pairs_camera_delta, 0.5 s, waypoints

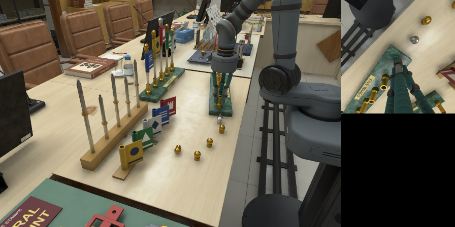R 211 -59 1019, 0 86 52, -34 48 -81, 21. Base. Camera 535, 0 -86 -52

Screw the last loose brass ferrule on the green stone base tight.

position x=+1 y=+0 z=-1 rotation rx=-0.3 ry=-24.4 rz=-14.7 grip=+15 | base forward=+0 left=+0 turn_left=+0.0
